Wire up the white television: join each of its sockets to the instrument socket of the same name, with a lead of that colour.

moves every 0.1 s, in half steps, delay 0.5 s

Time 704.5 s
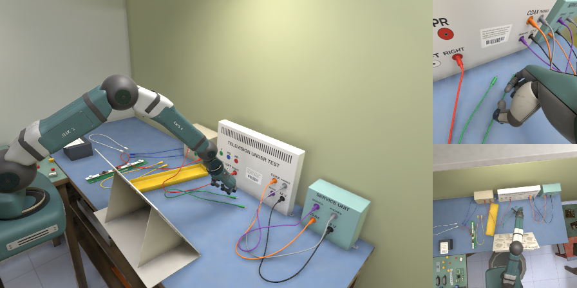C525 R514665486478590538594530483012t518528606i518566608m506543574e437554437

R515504494488472483500
R515504494487472484500
R515504494485472483500
R517502495486470482500
R517502495485472483500
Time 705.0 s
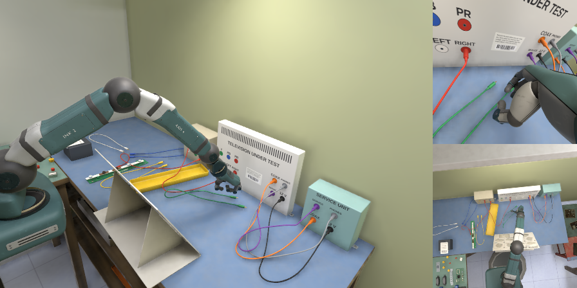C525 R519666484484596522599514509012t518528606i518566608m506543574e439556436

R515502494485472483500
R514504496484472482500
R514504496484472482500
R517504495484474482500
R515504494484474482500
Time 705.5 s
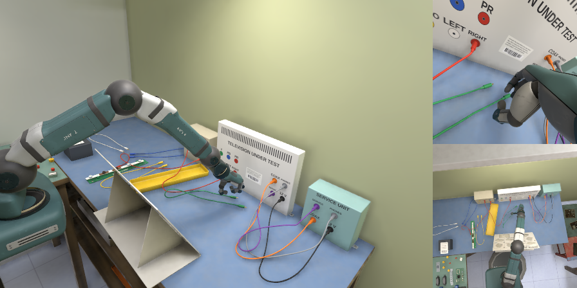C525 R524667482496600506594502535012t518528606i518566608m506543574e440557436

R515502494482474481500
R514502496482474481500
R514504496482476481500
R514506496482476481500
R514506496482476481500
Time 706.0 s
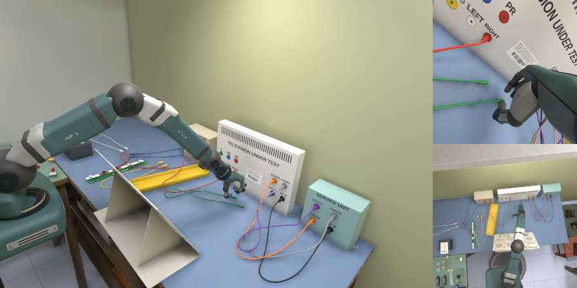C525 R529668480513599491581494558012t518528606i518566608m506543574e441559436

R514508496479476481500
R515512494479476481500
R515514494481478480500
R514514496484480482500
R510512497486484486500
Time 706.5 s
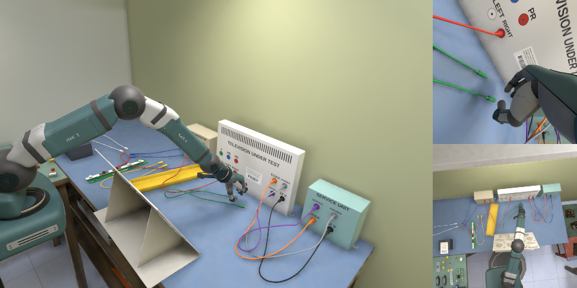C525 R533669478534592480563493577012t518528606i518566608m506543574e442561437

R507506498491490493500
R501502498
hold
hold
R491512505501498498500
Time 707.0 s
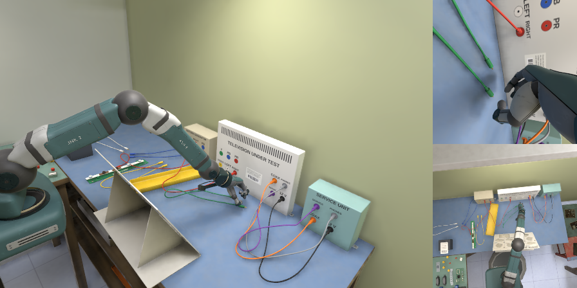C525 R538672477554580474545499589012t518528606i518566608m506543574e444565437

R484524510
R485528509500498500500
R491528505500498500500
R495524503
R499518502
